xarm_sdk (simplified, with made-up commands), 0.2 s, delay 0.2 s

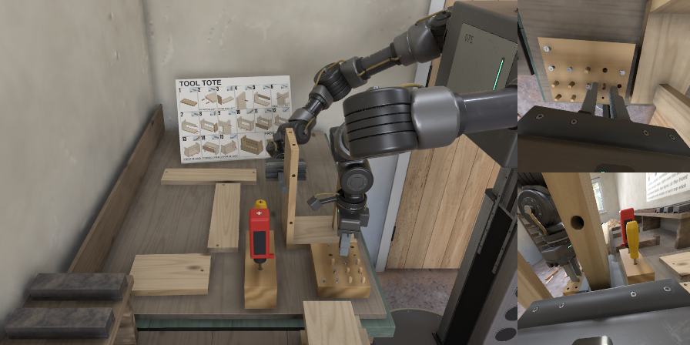R 530 -21 175, 0 100 0, 100 0 -1, 18. L 408 103 82, 0 0 -100, -21 -98 0, 22. Base. Camera 663 854 741, -5 -86 -51, -100 6 1
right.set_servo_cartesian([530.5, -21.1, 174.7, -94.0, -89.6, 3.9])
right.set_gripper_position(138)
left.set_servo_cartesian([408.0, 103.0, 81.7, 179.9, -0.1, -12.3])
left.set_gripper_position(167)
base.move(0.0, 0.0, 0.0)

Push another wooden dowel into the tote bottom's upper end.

right.set_servo_cartesian([530.3, -21.1, 174.7, -90.3, -89.0, 0.2])
right.set_gripper_position(1)
left.set_servo_cartesian([407.9, 102.8, 70.7, 179.9, -0.2, -12.4])
